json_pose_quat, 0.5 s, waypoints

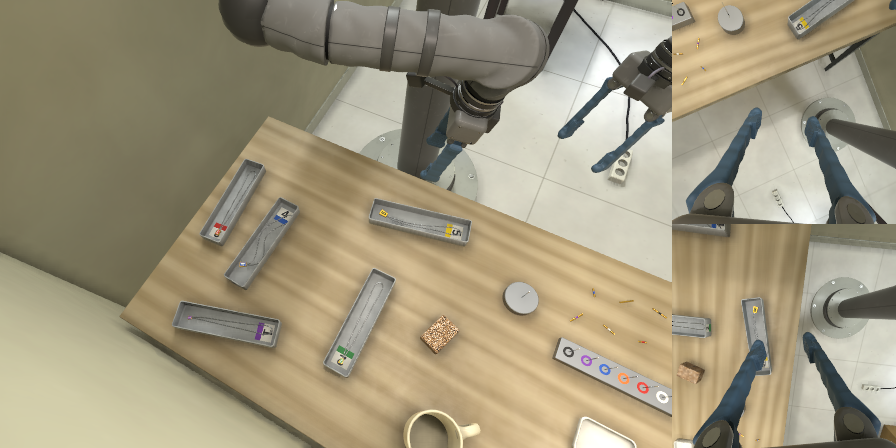R 474 -160 141, -9 -21 -97, -93 37 0, 59. L 501 108 136, 13 -33 -93, -94 -35 0, 70. Camera 874 -354 772, -43 0 -90, 14 99 -7
{"right": {"position": [0.474, -0.160, 0.141], "rotation": [0.094, 0.559, -0.821, 0.062], "gripper": 0.059}, "left": {"position": [0.501, 0.108, 0.136], "rotation": [0.103, 0.807, -0.562, 0.149], "gripper": 0.070}}

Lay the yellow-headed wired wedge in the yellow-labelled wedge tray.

{"done": true}
